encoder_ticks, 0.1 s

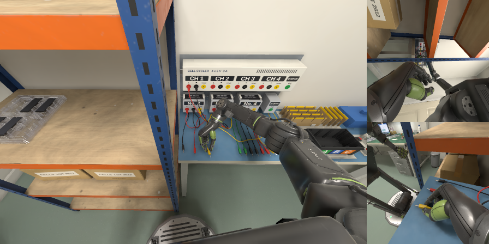R joints 59 29 -75 48 114 -94 -59, 424 -185 14, -65 -4 -76, 3 100 -9, 0, tips 15 38 124, 17 58 125, 6 44 69, -9 40 60, -21 39 55. L joints -45 13 12 76 145 -104 -17, 71 212 47, -6 -75 66, -96 22 15, 10, tips 15 -34 125, 21 -59 126, 4 -59 126, -13 -60 122, -28 -62 109. Torso joints 444. Base. Head -9 49. Camera 98 -12 610, 65 -10 -75, -15 -99 0
2721,2374,1199,2596,3345,981,1373,0,15,38,124,17,58,125,6,44,69,-9,40,60,-21,39,55,1538,2191,2189,2914,3694,860,1852,10,15,-34,125,21,-59,126,4,-59,126,-13,-60,122,-28,-62,109,444,0,0,2048,1951,2601

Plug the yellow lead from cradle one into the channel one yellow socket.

2722,2374,1199,2597,3345,980,1374,0,16,46,121,17,50,122,6,44,66,-10,40,58,-21,39,53,1538,2191,2189,2914,3694,860,1852,10,15,-34,125,21,-59,126,4,-59,126,-13,-60,122,-28,-61,109,443,0,0,2048,1951,2601
